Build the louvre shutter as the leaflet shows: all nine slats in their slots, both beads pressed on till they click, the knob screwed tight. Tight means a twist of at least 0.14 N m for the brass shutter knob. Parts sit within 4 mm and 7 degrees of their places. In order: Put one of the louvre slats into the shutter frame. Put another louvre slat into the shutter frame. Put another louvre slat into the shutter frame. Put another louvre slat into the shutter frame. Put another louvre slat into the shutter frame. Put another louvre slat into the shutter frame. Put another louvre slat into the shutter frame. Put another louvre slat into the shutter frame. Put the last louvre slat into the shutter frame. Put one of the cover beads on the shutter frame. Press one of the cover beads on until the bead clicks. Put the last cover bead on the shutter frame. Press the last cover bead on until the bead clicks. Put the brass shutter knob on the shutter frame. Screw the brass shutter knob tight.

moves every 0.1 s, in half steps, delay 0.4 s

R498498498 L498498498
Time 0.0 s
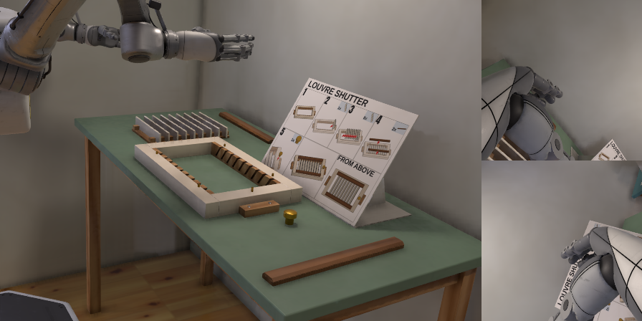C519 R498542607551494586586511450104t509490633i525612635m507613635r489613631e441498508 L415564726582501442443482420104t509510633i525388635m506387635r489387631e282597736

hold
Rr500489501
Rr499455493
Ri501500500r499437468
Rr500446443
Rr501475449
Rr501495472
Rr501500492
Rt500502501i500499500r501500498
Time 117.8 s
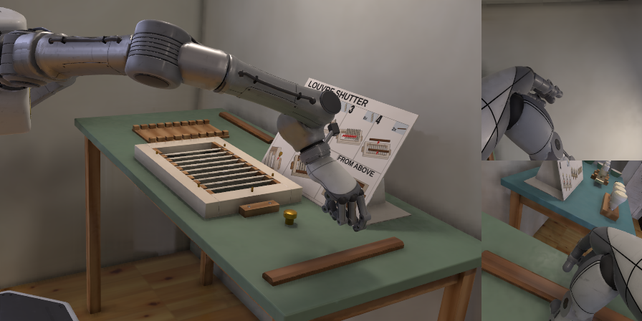C519 R567622523520597513555500416028t515520622i517581624m507547580r489543571e469539506 L412566726576445467456492411104t509510633i525388635m506387635r489387631e296642700

R492544491
R496536499
R498524502
R498516500
R498506498
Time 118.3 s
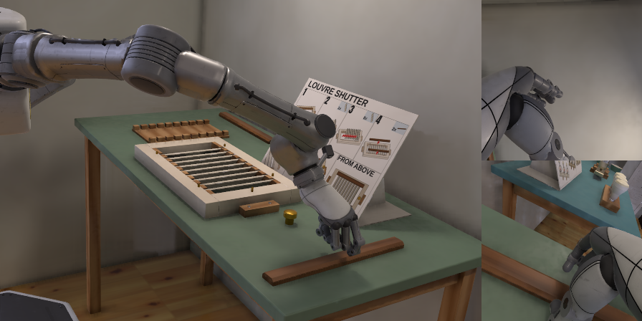C519 R564634515520597513555500416028t515520622i517581624m507547580r489543571e468542504 L412566726576445467456492411104t509510633i525388635m506387635r489387631e296642700

Ri499501500
hold
hold
Rt500502500i500499500
Rt501505500i501496500
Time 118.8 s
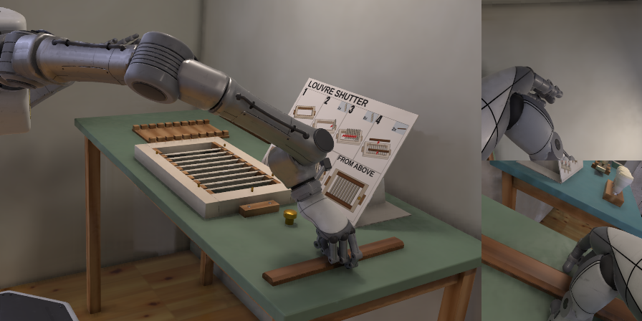C519 R564640515520597513555500416028t515520622i517581623m507547580r489543571e470545506 L412566726576444467456492411104t509510633i525388635m506387635r489387631e296642700

hold
Ri500496501
Rt501504501i500496501
Ri500496501
Rt500500501i500496501
Rt499498500i500495500
Rt500503499i500497499
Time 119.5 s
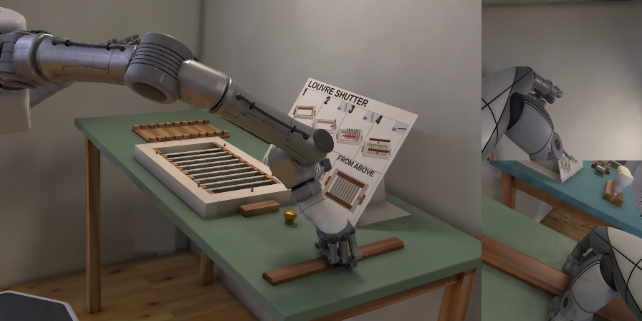C519 R564640515520597513555500416023t515524621i517578623m507547580r489543571e470545506 L412566726576444467456492411104t509510633i525388635m506387635r489387631e296642700

Rt501508499i501493498m500500497r500500498
R496504503t501514497i502489496r500500497
Rt501514497i502488496m500500496r500500497
R498500500t501513497i502487496m500500497r500500497
R498484500t501513498m500500497r500500497
R496462501t501513498m500500497r500500497
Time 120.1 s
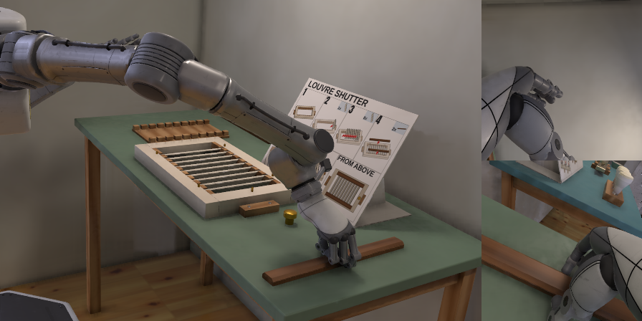C519 R564640515520597513555500416019t516526621i517574623m507547579r489544571e470545506 L412566726576445467456492411104t509510633i525388635m506387635r489387631e296642700

R495432503500496500500t500511498i501489497m500500497r500501497
R488414511500488500500t500506498i501493498m500500497r500501497
R470410524500478500500t500508498i501492498m500500497r500501497
R454418542502470500500t500509498i501490497m500500497r500501497
R437440562502464500500t501511497i502489496m500501497
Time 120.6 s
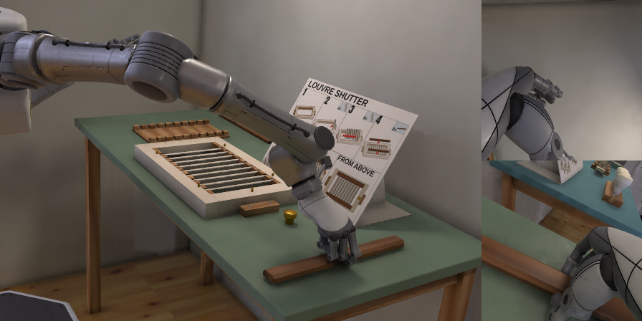C519 R564638515520597513555500416017t516527622i518574623m507547574r489544566e469544505 L413566726576445467456492411104t509510633i525388635m506387635r489387631e296642700

R427464572500464500500t500512497i502488496r500501498
R420482580500464502500t500513496i502487495m500501499r500501499
R419492580500464502500t501514496i502486495
R419496582502462502500t501514496
R419498582502462502500t500514497
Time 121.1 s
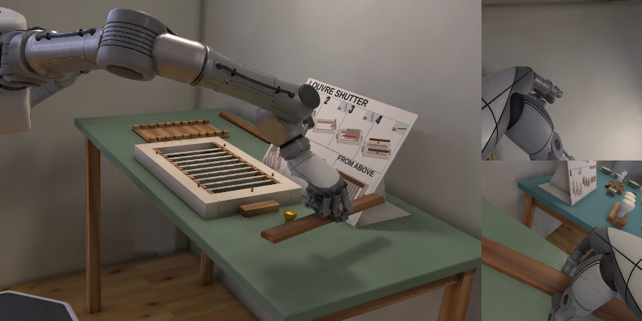C519 R555618523518597517571499430017t516527622i517574623m507547569r489545561e458534495 L412566726576444467456492411104t509510633i525388635m506387635r489387631e296642700

R419498580500462502500t500514497
R419498580500464502500t500514496
R417498582500464502500t500514496
R419498582500462502500t500514496
R419498580502462502500t500514496
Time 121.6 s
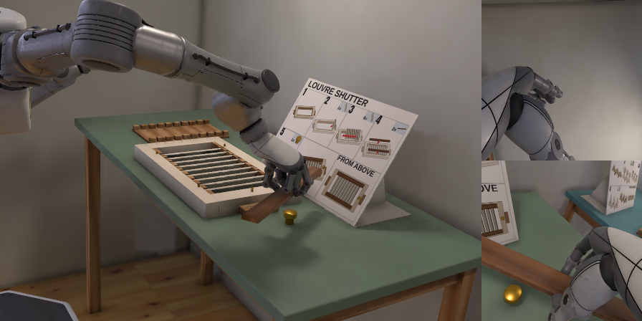C519 R535615544511597521590499456018t516527622i517574623m507548568r489546560e449531488 L412566726576444467455492411104t509510633i525388635m506387635r489387631e296642700

R419498580502462502500t500514496
R417498582500464502500t500514496e515494511
R417498582500464502500t500514496
R419498584500462502500t500514496
R420500580500462502500t500514496
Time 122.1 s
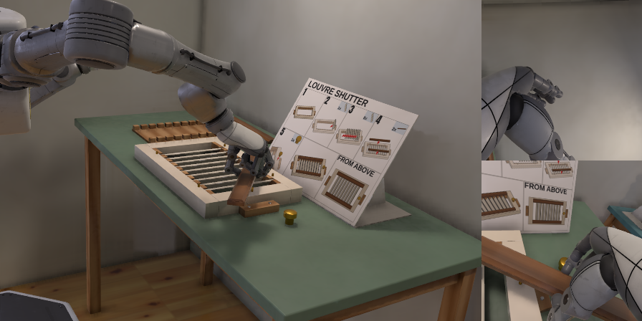C519 R514615565504597523599499488017t516527622i517574623m507548568r489546560e447530487 L412566726576444467456492411104t509510633i525388635m506387635r489387631e296642700

R419498580500464502500t500514496
R420498580502464502500t500514496
R424500577502466502500t500514496
R431502569500468502500t500514496e547500548
R444506554500474500500t500514496e540500547
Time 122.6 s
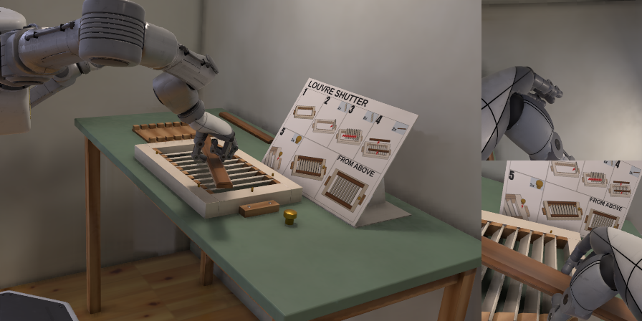C519 R492615586495597523598500521017t516527622i517574623m507548568r489546560e453529491 L412566726576444467456492411104t509510633i525388635m506387635r489387631e296642700

R457508541500482500500t500514496
R476506521t500514496
R491500506502498502500t500514496
Rt500514496
Rt500514496
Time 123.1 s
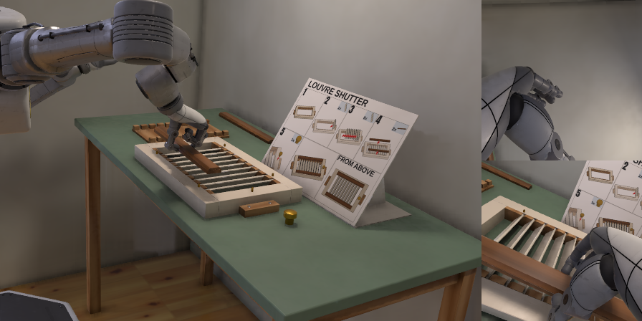C519 R474616604489597521587500549017t516527622i517574623m507548568r489546560e464530502 L412566727576444467456492411104t509510633i525388635m506387635r489387631e296641700

R498502500t500514496
R493526497500500502500t500514496
R489550494t500514496
R493550493502500502500t500514496
R497536496t500514496
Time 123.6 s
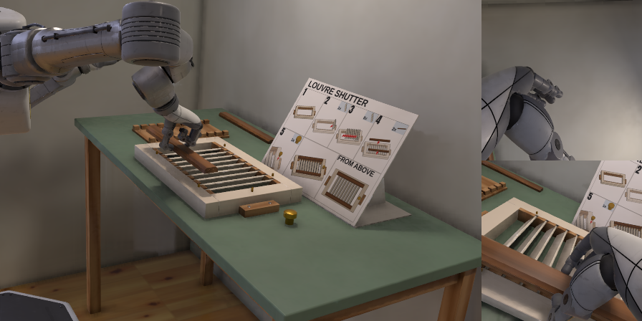C519 R471617607487597521586500552017t516527622i517574623m507548568r489546560e466531505 L412566726576444467456492411104t509510633i525388635m506387635r489387631e296642700

R498520498t500514496
R498512498t500514496
R498508500t500514496
R498508500t500514496
Rt500514497
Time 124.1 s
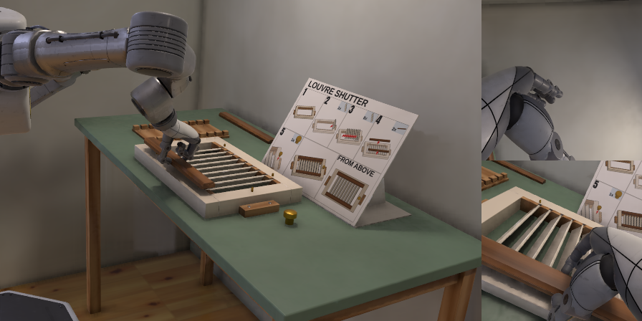C519 R470626606486596522586501552017t516527622i517574623m507548568r489546560e468536507 L412566726576445467456492411104t509510633i525388635m506387635r489387631e296642700

Rt500514497
Rt500514497
Rt500514496
Rt500510498i502490497
Rt500503499i501496499
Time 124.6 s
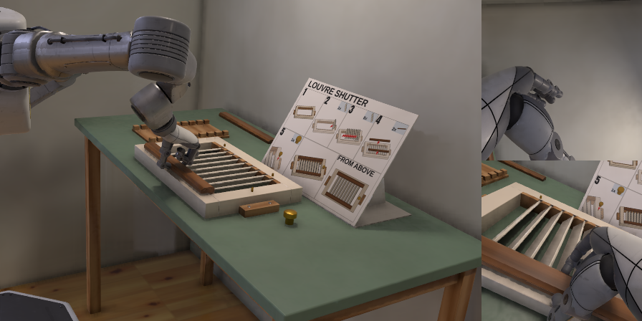C519 R470629606486597522586501552017t516527622i517574623m507548568r489546560e469537507 L412566726576445467456492411104t509510633i525388635m506387635r489387631e296642700

Rt500499500i500500499
R496494501i500501500
R496492501t500499500
R498482498t500499500
R498474498498500498500t499497500i499502500
R498474500486500491500i499503500m500499503r500499503
R496480503476500484500m500500506r500499506
R496488503481500488500m500500506r500499506
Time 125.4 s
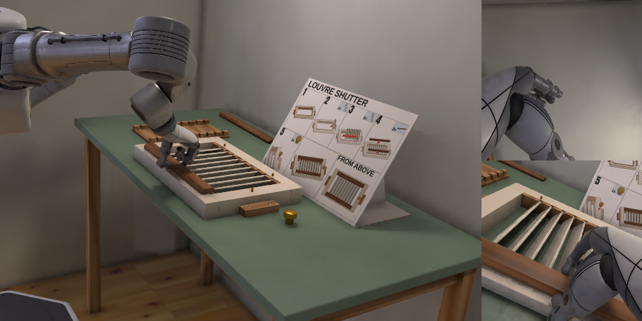C519 R470629607486597522586501552020t516526622i517576624m507548568r489546560e469537507 L412566726576444467456492411104t509510633i525388635m506387635r489387631e296642700

Rm500500507r500499506
Rm500499506r500499505
Rm500499505r500499504
R500498498498500498500t500502500i500498500r500499503
R498500500488500492500t501505500i501495500e517494531
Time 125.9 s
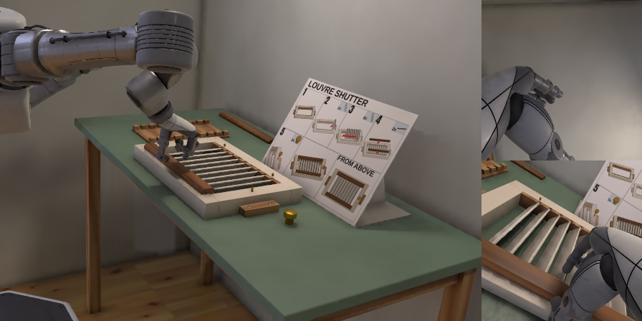C519 R470624606493599511586500552024t515523622i517578624m507548573r489545565e471534512 L412566727576444467456492411104t509510633i525388635m506387635r489387631e296642700

R496500503479500488500
R496500503484500491500t501505500i501495500
Rt501504500i501495500
R498500498t500504500i500495500
R498502498t501504500i500495500
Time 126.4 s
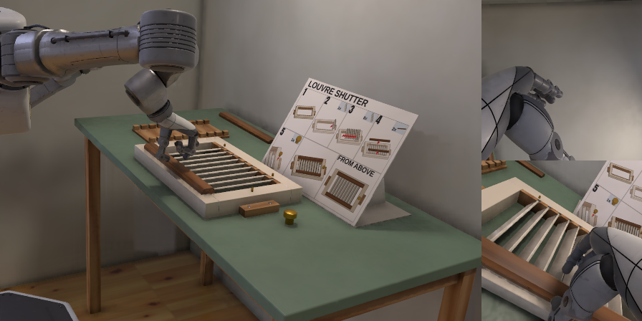C519 R470624606496600507586500552021t515525622i517576624m507547580r489543571e473534515 L412566726576445467456492411104t509510633i525388635m506387635r489387631e296642700

Rt501504500i500495500
R500502500t501504500i501495500
R498504500t501504500i501495500
R498506498t501504500i501495500
R498508498t501504500i500496500
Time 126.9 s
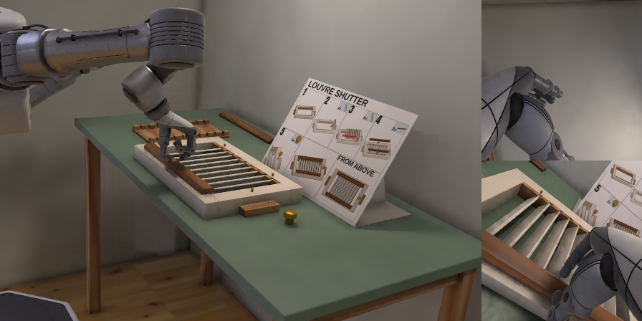C519 R470624606500600500586500552010t517532622i518569624m507547580r489543572e475534520 L412566726576444467456492411104t509510633i525388635m506387635r489387631e296642700

R498512498t501504501
R498516498t500501500i500497499r500500499
R498524498t500505498i501493498m500500498r500500497
R498530498t501510496i502489495m500500496
R498534498498500500500t501512496i502488495r500500497
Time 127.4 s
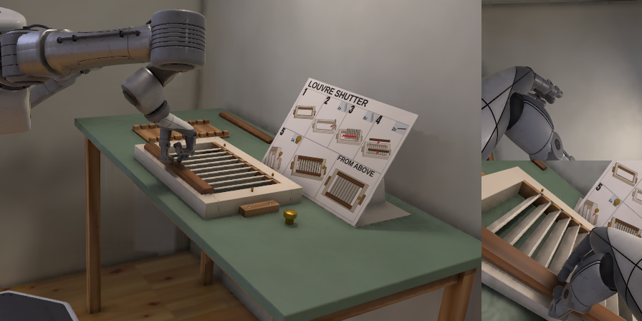C519 R470626606500600500586500552000t518538622i519562624m507547580r489543572e476535520 L412566727576444467456492411104t509510633i525388635m506387635r489387631e296642700

R500530498t500510499i501493498m500500497r500500497
Rt500509500m500500497r500500497
Rt500509500m500500497r500500497
R500528498t500510500m500500497r500501497
Rt500510500m500500497r500501497
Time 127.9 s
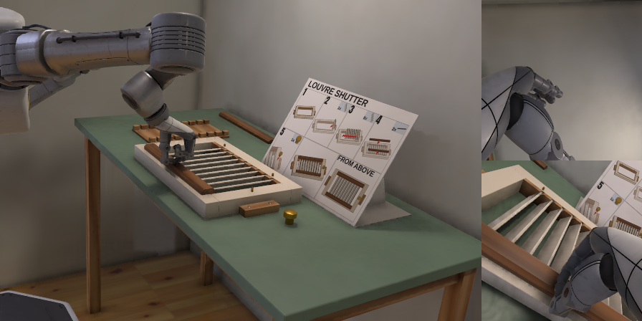C519 R469628606500600501586499552000t519541618i521554619m507547576r489543569e477536521 L412566726576444467455492411104t509510633i525388635m506387635r489387631e296642700

Rt500510500m500500497r500501497
R500526498t501509499i501495499
R500510498t499503501i499502502m500500501r500500501
R500494500t498490503i498515504m500500502r500499506
R500488500t496481504i496524505m500500508r500499509
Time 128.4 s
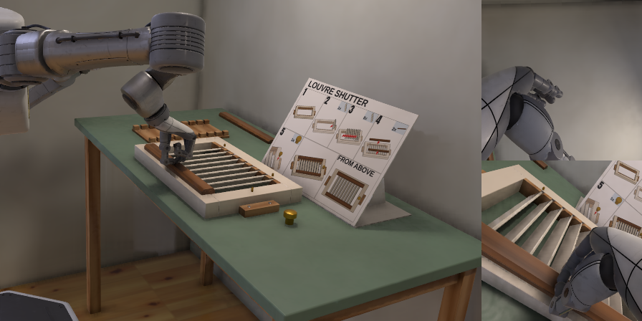C519 R470628606500600501586500552000t519541618i521554619m507547572r489544564e477536521 L412566726576444467455492411104t509510633i525388635m506387635r489387631e296642700

R498484498t496480503i496525504r500499506
R495486497t498488501i497520501m499500507r500500504 L495496497
R498492498i499506500
Rt500499500i500499500
hold
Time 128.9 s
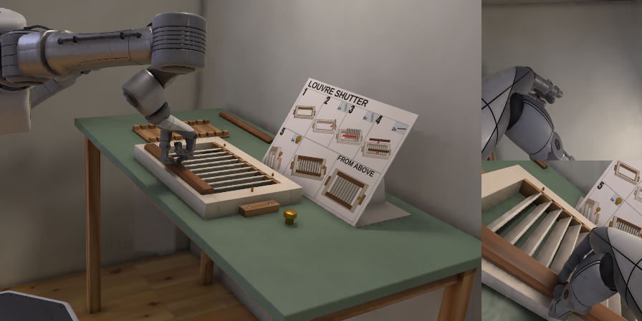C519 R470627606500600500586500552006t517534621i519565622m507547573r489543568e476536521 L412566727576445467456492411104t509510633i525388635m506387635r489387631e296642700

R498502498
R498504498
R498504498
R498506500
R498510500
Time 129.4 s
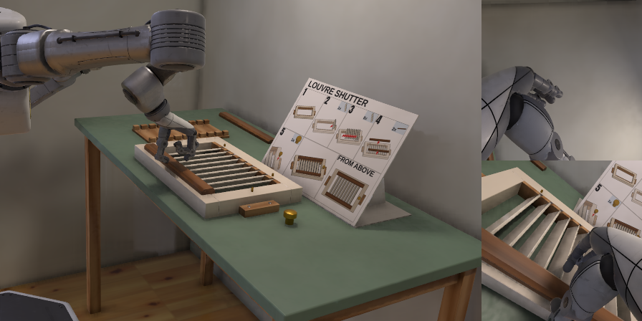C519 R470625606500600500586500552025t515522622i517580624m506547580r489543571e476535520 L412566727576444467456492411104t509510633i525388635m506387635r489387631e296642700

R500514498
R500516498
R498516498
R498510500
hold
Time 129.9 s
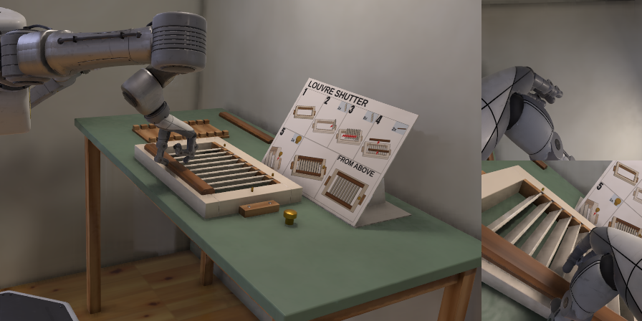C519 R470627606500600500586500552025t515522622i517580624m506547580r489543571e476536521 L412566726576444467456492411104t509510633i525388635m506387635r489387631e296642700

hold
hold
Rt501503500i501496500
Rt501505500i501495500
R498500498i501495500
